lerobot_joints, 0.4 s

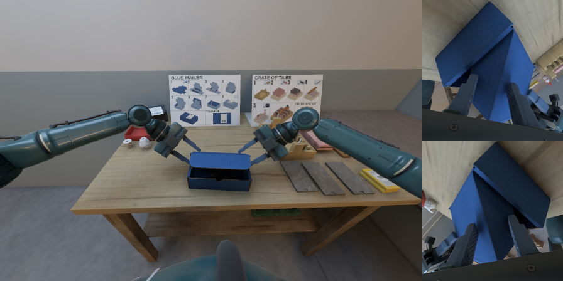R joints 71 43 -69 94 110 -69 75, 485 -78 111, -5 70 -71, -55 -62 -57, 45. L joints 79 53 -81 101 116 -58 76, 475 110 112, 3 -71 -71, 60 -55 58, 44. Torso joints 333. Base. Head 6 37. Camera 115 9 455, 79 8 -60, 10 -99 0
{"right_j1.pos": 71.2, "right_j2.pos": 43.1, "right_j3.pos": -68.8, "right_j4.pos": 93.5, "right_j5.pos": 110.1, "right_j6.pos": -68.8, "right_j7.pos": 75.0, "right_grip.pos": 41, "left_j1.pos": 79.4, "left_j2.pos": 52.8, "left_j3.pos": -81.3, "left_j4.pos": 100.6, "left_j5.pos": 116.3, "left_j6.pos": -58.4, "left_j7.pos": 75.7, "left_grip.pos": 40, "t1.pos": 333.4, "forward.pos": 0.0, "left.pos": 0.0, "turn_left.pos": 0.0, "pan.pos": 5.7, "tilt.pos": 37.1}

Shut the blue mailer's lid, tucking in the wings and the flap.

{"right_j1.pos": 70.9, "right_j2.pos": 43.1, "right_j3.pos": -69.0, "right_j4.pos": 93.7, "right_j5.pos": 109.9, "right_j6.pos": -68.7, "right_j7.pos": 75.0, "right_grip.pos": 40, "left_j1.pos": 79.2, "left_j2.pos": 52.9, "left_j3.pos": -81.4, "left_j4.pos": 100.8, "left_j5.pos": 116.2, "left_j6.pos": -58.2, "left_j7.pos": 75.8, "left_grip.pos": 40, "t1.pos": 333.3, "forward.pos": 0.0, "left.pos": -0.2, "turn_left.pos": 0.0, "pan.pos": 5.7, "tilt.pos": 37.1}
